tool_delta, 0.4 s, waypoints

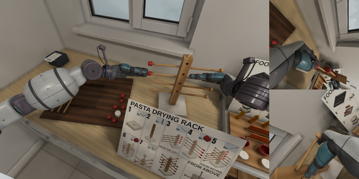R 315 430 475, -66 38 64, 74 46 49, 119, tips 21 -14 152, 30 130 153, 6 132 154. L 46 433 509, 99 0 -17, -12 -71 -70, 0, tips 21 -52 153, 34 -65 154, 8 -64 153. Base. Head 17 48. Camera 685, 0 74 67, 100 0 0

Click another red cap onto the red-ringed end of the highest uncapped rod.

R500490511500500500499t500500500i500500500m500498501 L499501516500500500501t503475489i496513495m499509495 B500500500
